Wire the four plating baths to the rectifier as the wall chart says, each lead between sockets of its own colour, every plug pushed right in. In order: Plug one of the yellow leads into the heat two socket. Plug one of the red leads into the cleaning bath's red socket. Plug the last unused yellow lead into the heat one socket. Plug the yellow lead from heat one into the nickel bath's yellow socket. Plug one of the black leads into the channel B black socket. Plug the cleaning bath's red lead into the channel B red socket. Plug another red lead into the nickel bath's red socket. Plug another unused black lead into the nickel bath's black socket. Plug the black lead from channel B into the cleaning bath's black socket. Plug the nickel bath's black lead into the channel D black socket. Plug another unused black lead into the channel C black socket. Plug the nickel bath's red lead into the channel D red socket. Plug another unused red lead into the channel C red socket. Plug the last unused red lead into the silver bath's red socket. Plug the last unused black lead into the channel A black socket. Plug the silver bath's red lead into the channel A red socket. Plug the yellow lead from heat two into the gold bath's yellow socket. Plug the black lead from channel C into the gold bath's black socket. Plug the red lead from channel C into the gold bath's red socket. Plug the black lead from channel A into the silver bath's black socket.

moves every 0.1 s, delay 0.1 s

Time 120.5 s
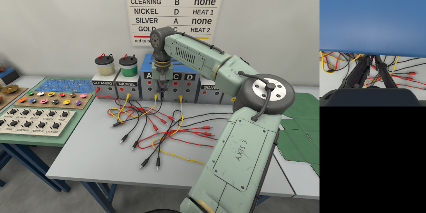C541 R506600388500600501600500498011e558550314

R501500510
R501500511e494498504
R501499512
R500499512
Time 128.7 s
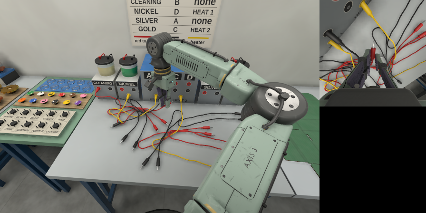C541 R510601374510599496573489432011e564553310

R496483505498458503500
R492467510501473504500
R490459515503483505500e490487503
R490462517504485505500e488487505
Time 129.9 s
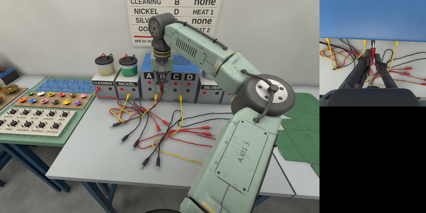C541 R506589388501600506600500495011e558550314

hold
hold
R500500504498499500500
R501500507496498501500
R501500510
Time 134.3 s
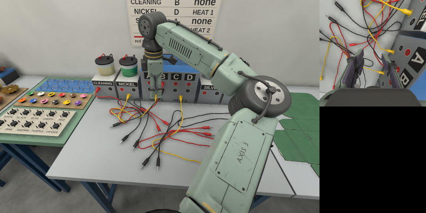C541 R498587379500600501473499596048e558551315

R499500500501441499500e501504501
R500502500500441499500e501497498
R501500500500442499500e501497498
R500499500500441500500
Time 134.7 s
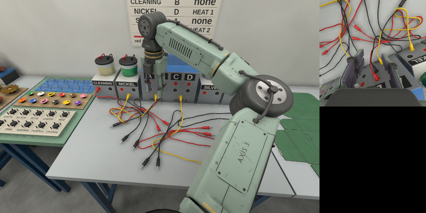C541 R498588379500600501411499545048e558550314

R500500500500441500500e500511504
R500502499500445499500e501508502
R498512493499462499500e504499496
R496522488498480499500e507499494
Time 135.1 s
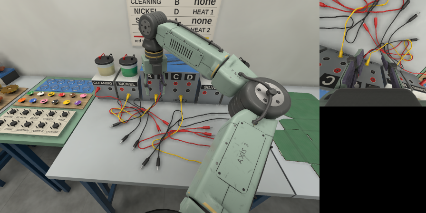C541 R499587378500600501406500465048e558553315

R499523488499492499500e508502494
R501515492e507505496
R502507496
hold
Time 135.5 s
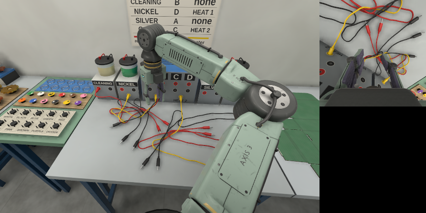C541 R498595374501600500415501448048e561554313

R500501500
hold
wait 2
R507503494499499501474
R515508487499498501500
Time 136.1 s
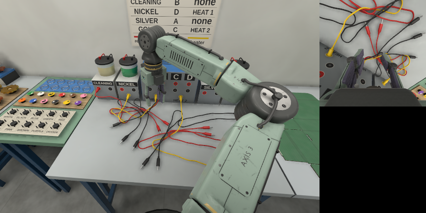C541 R498596374501600500414501448048e561554313

R521515483500498500500
R521520483500497500500e521509481
R517527486
R512531491499498500500
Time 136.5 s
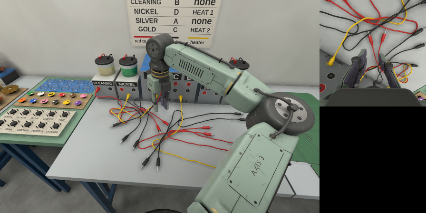C541 R505601368500600500416500446028e569558307

R506534495500498500500
R503531498500497500500
R500522499e502511500
R500512500e501502499
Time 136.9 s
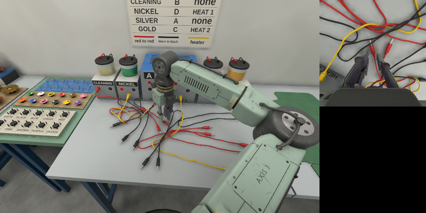C541 R508614365500600500418500443022e573565304

R500504500500499500500
hold
hold
R500501500500500500478
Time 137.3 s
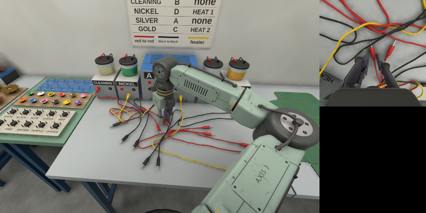C541 R508617365500600499419500442022e573566304

hold
hold
hold
hold
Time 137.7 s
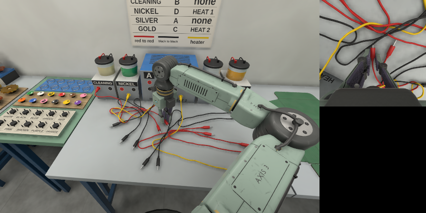C541 R509617365500600499419500442011e573565304

hold
hold
hold
R491491504500504501500
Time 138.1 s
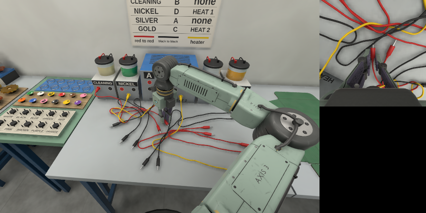C541 R509617365500600499419500442010e573565304

R481481506500508501500
R474471503499510500500
R472467497499510499500
R467469496499513499500e477475516
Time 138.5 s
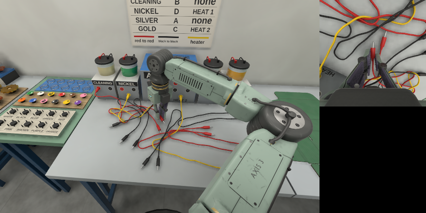C541 R502610367500600499414499449010e569562308

R463475497498520499500
R473486499499535499500
R489496500500549499500e493485501
R500500500501556499500e500483494
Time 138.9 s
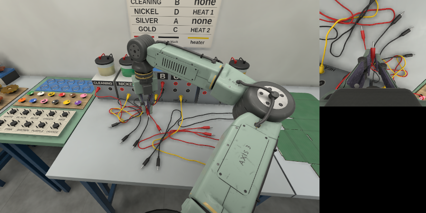C541 R489600366501600497403500477010e560554314

R501500500501559499500e500482493
R500500500501559499500e499482493
R500500500500558499500
R501499500500558498500e499497499
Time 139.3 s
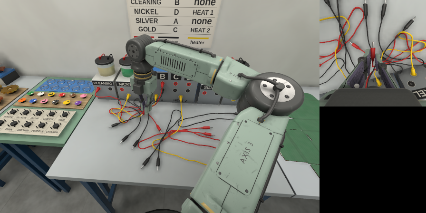C541 R489601366500600498417502555010e560547312

R501500500500558498500
R500500500501559498500e500503501
R500500500501559498500
R500500500501559498500e500501501
